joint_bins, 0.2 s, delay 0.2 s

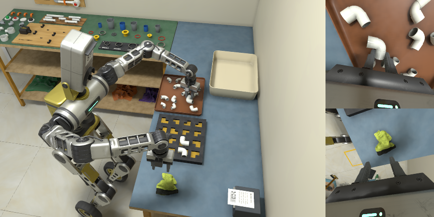R joints 118 17 -119 69 -58 83 -62, 533 -110 184, 0 0 -100, 97 26 0, 55. L joints 105 76 -120 80 -84 75 -91, 422 513 28, 1 0 -100, -100 6 -1, 26. Torso joints 360. Base. Camera 855 -704 1292, -31 61 -73, 90 44 -2

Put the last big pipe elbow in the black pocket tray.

128 128 128 128 128 128 128 127 138 131 135 132 126 144 130 0 128 128 128 128
